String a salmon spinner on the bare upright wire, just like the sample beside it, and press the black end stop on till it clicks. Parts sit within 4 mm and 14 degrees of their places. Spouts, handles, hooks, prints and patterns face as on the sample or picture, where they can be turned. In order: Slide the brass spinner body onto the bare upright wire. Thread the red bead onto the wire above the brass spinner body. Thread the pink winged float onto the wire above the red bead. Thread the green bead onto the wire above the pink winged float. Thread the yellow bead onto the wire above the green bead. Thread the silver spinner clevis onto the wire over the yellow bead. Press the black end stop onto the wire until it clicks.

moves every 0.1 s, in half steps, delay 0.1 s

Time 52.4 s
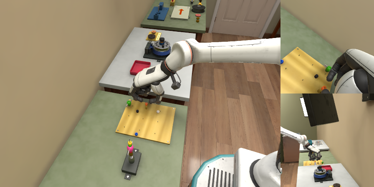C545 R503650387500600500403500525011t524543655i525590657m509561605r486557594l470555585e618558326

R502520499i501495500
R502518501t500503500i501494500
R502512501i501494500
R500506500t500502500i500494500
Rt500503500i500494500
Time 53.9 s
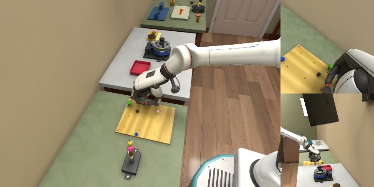C545 R503653387500600500403500525000t525551654i526578657m509562597r486558586l470557578e617558327

R499456487
R495444474m500501497r500501497l500501497
R488442449
R482444424r499502498
R480450411
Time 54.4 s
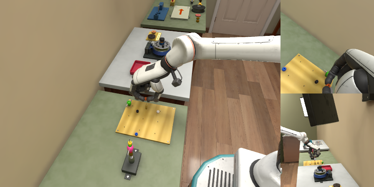C545 R502642381500600500403500525000t525551654i526578657m509563592r486559582l469558574e621558323

R481456407
R479460407
R479460407
R479460407
R480458405
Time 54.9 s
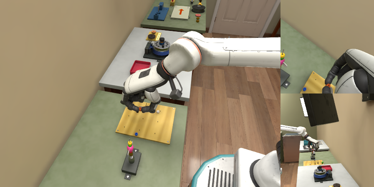C545 R496628353500600500403500525000t525551654i526578657m509563592r486560581l469558574e628557319

R479460407
R478460408
R481470413498500499500
R484480425
R489500451
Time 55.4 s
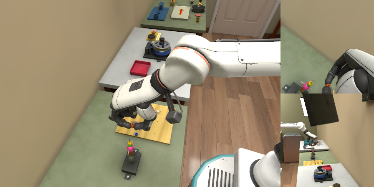C545 R490619328500600500403500525000t525551654i526578657m509563592r486560581l469558574e626557318

R496514478
R500514494
hold
hold
hold
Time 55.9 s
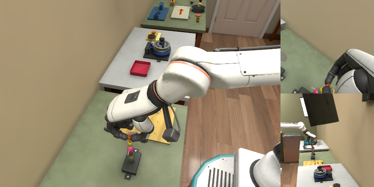C545 R489621323500600500403500525000t525551654i526578657m509563592r486560581l469558574e626557318

hold
hold
R501500502
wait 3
R502500501500502500500
R500502500
